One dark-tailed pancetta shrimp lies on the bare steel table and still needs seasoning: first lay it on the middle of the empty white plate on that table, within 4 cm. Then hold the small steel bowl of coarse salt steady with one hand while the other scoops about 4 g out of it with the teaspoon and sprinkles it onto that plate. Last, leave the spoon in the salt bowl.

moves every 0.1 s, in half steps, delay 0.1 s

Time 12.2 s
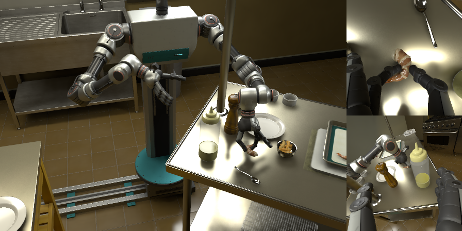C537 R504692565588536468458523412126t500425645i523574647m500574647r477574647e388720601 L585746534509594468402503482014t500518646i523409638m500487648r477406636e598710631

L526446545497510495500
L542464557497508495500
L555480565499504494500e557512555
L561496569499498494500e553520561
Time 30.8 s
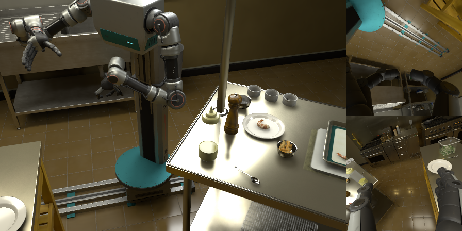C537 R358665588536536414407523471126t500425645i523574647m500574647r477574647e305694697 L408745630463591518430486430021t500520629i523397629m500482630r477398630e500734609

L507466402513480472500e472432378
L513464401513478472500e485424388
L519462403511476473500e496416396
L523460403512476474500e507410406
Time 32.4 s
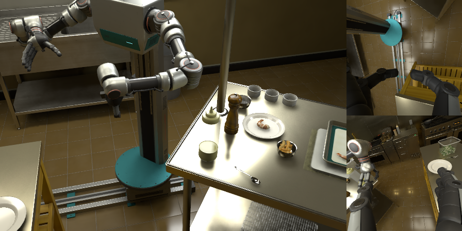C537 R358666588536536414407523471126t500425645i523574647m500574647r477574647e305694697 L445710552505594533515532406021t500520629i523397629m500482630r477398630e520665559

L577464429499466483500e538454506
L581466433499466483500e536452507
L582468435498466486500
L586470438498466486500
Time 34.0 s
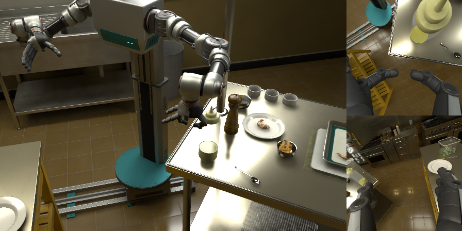C537 R358665588536536414407523471126t500425645i523574647m500574647r477574647e305694697 L522698508502596528596506473021t500520629i523397629m500482630r477398630e545649570

L587528477490464493500
L586534480489466494500
L583542483489466494500
L582548486489464494500
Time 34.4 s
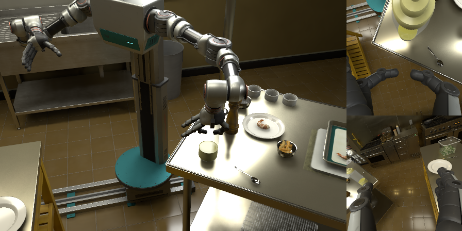C537 R358666588536536414407523471126t500425645i523574647m500574647r477574647e305694697 L540705503500598522600500499021t500520629i523397629m500482630r477398630e549651573

L579554490489464494500
L575562491489464494500
L573568495487466495500
L570576498485466496500
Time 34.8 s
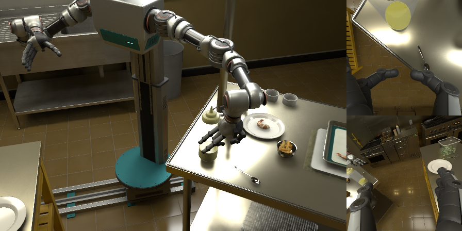C537 R358666588536536414407523471126t500425645i523574647m500574647r477574647e305694697 L557719501499599513596498526021t500520629i523397629m500482630r477398630e552654576

L567580502486466498500
L559582503486468498500
L551580505486472498500
L542572505487476500500
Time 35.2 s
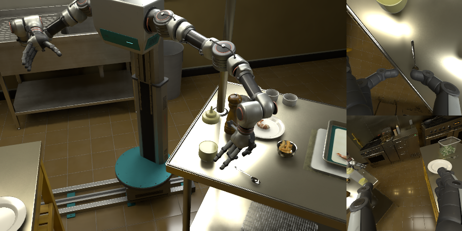C537 R358665588536536414407523471126t500425645i523574647m500574647r477574647e305694697 L570737502499600503587500549021t500520629i523397629m500482630r477398630e556660579

L534562506488480499500
L525554506491484500500
L520546506491486500500
L515534504493490499500
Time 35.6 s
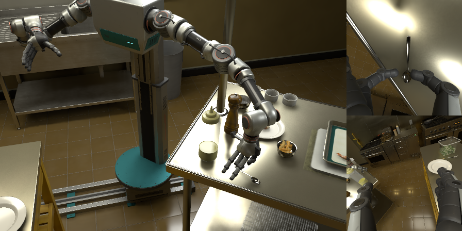C537 R358665588536536414407523471126t500425645i523574647m500574647r477574647e305694697 L576749503499600496580503560021t500520629i523397629m500482630r477398630e557664581

L510520502496494500500
L504510500
hold
hold
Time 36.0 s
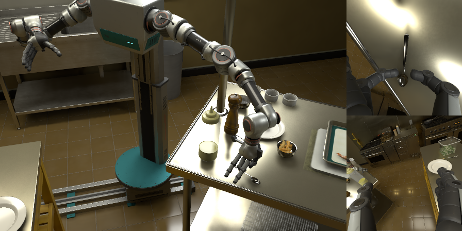C537 R358666588536536414407523471126t500425645i523574647m500574647r477574647e305694697 L578752503499600494578504562021t500520629i523397629m500482630r477398630e557665582

hold
hold
L500504500
L497508499
L497510499
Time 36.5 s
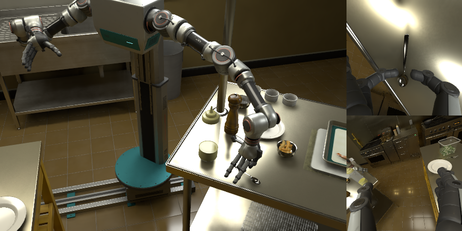C537 R358665588536536414407523471126t500425645i523574647m500574647r477574647e305694697 L578752503499600494578504562021t500520629i523397629m500482630r477398630e557666582

L499510498500498500500
L499510498
L499510498
L499510498
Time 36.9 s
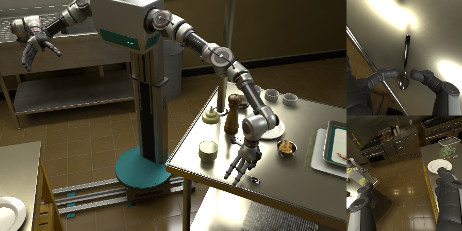C537 R358666588536536414407523471126t500425645i523574647m500574647r477574647e305694697 L577755503499600494578504563021t500520629i523397629m500482630r477398630e556667581

L500510500
L500510500
L500510500
L500510500
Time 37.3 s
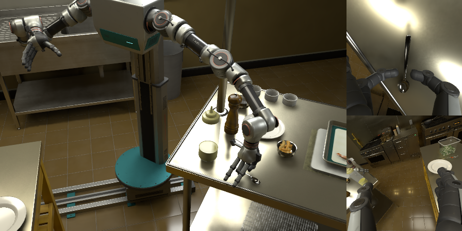C537 R358666588536536414407523471126t500425645i523574647m500574647r477574647e305694697 L577757503499600494578504563021t500520629i523397629m500482630r477398630e554669580

L500510500
L500510500
L500510500
L500510500
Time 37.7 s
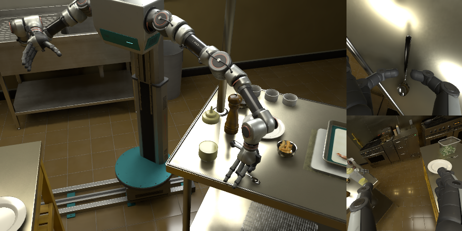C537 R358666588536536414407523471126t500425645i523574647m500574647r477574647e305694697 L577759503499600494578504563021t500520629i523397629m500482630r477398630e553671580

L500510500
L500508500
L500508500
hold
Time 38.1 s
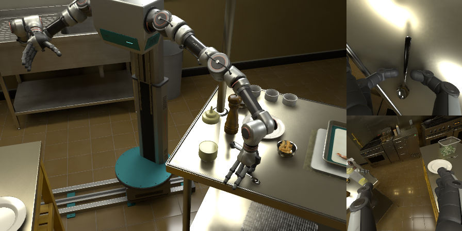C537 R358665588536536414407523471126t500425645i523574647m500574647r477574647e305694697 L578760503499600494578504563020t500520628i523397629m500482630r477398630e552673579

L499500498
Lt500501502
hold
hold
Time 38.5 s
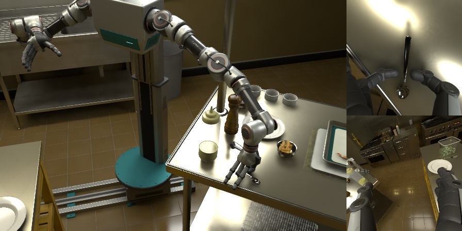C537 R358666588536536414407523471126t500425645i523574647m500574647r477574647e305694697 L578760503499600494578504563020t500520628i523397629m500482630r477398630e552672579

hold
Lt500501501
hold
L498502501
Lt500497500m500503500r500499499
Lt500495500m500505500
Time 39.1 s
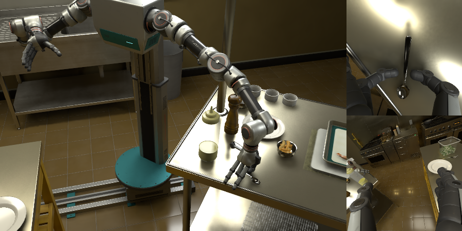C537 R358665588536536414407523471126t500425645i523574647m500574647r477574647e305694697 L577760503499600494578504563020t500520629i523397629m500482630r477398630e553672580

hold
Lm500505500
Lt500497500m500505500
Lm500505500
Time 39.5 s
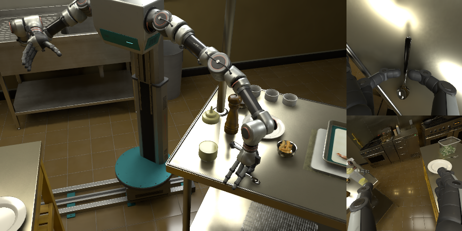C537 R358665588536536414407523471126t500425645i523574647m500574647r477574647e305694697 L577760503499600494578504563010t500515628i523397629m500487630r477399630e553672580

Lt500497500m500505500
Lt500497500m500505500
Lt500496500m500505500
Lt500500499m500502499r500499499
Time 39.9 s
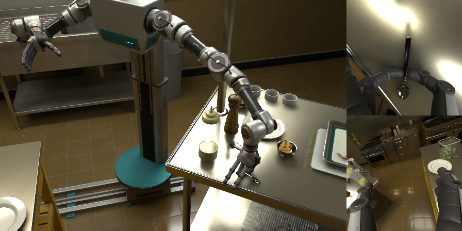C537 R358665588536536414407523471126t500425645i523574647m500574647r477574647e305694697 L577760503499600494578504563003t500513629i523397629m500492631r477399630e553672580

Lt500499498i500504504m500504496r500501501
Lt500497498i500506505m500507495r500505504
L502502499t500497498i500506505m500506496r500507506
L500502500t500496499i500506505m500506497r500508506
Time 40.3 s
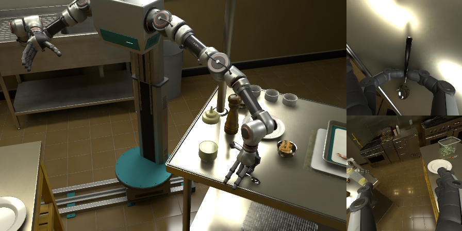C537 R358666588536536414407523471126t500425645i523574647m500574647r477574647e305694697 L577760503499600494578505563002t500513628i523400631m500493630r477402633e552672580

L500502500i500506505r500506505
Li500506505r500506504
Li500506505r500506504
L500504500
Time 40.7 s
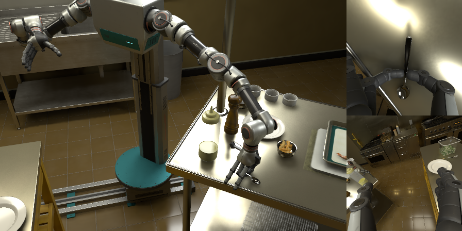C537 R358665588536536414407523471126t500425645i523574647m500574647r477574647e305694697 L577760503499600494578505563002t500512628i523401632m500493630r477409639e552672580

Li500507505m500507497r500505503
Li500508506
hold
hold
L502500499500500500500t500496498r500504502
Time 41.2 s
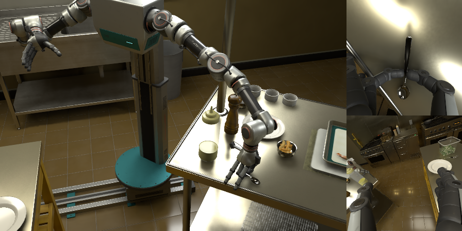C537 R358666588536536414407523471126t500425645i523574647m500574647r477574647e305694697 L577760502498600493577506563002t500512628i523403634m500493631r477412640e552672580

L503500501502500499500
L504500503503500496500i500507505r500504502
L504496503r500505503
L504488503
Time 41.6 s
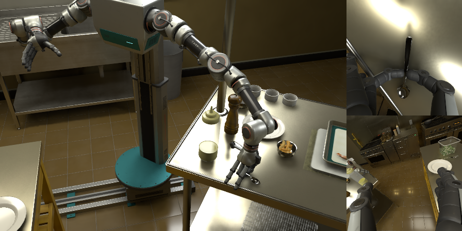C537 R358666588536536414407523471126t500425645i523574647m500574647r477574647e305694697 L577760502498600494577506563002t500512628i523405635m500493631r477413641e553672580

L504480503501500497500
L501474502i500506504
L500466500
L499460498
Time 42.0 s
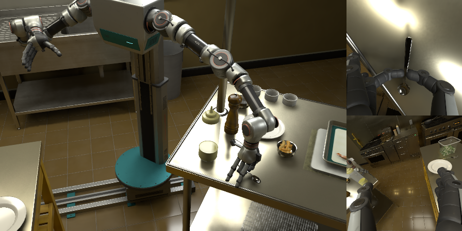C537 R358665588536536414407523471126t500425645i523574647m500574647r477574647e305694697 L577755503499600494577504563002t500512628i523411640m500493631r477417643e556667581

L499468498
L500478500
hold
L500496500
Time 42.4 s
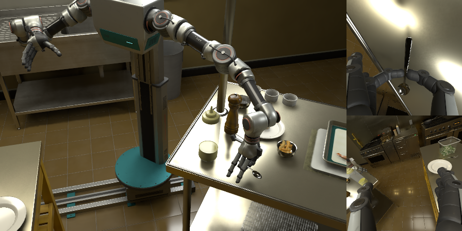C537 R358666588536536414407523471126t500425645i523574647m500574647r477574647e305694697 L577749503499600494577504563002t500512628i523413641m500493631r477418644e558663582

hold
hold
L492486497503504501500
L483468492504512503500
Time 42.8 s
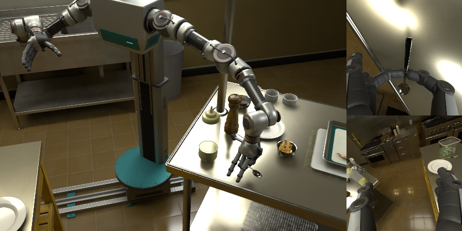C537 R358665588536536414407523471126t500425645i523574647m500574647r477574647e305694697 L577749503499600494577504563002t500512628i523413641m500493631r477418644e558663582

L467446487504522503500
L455428484506528504500
L443420482507532506500
L433422485507536506500i500502501m500507496
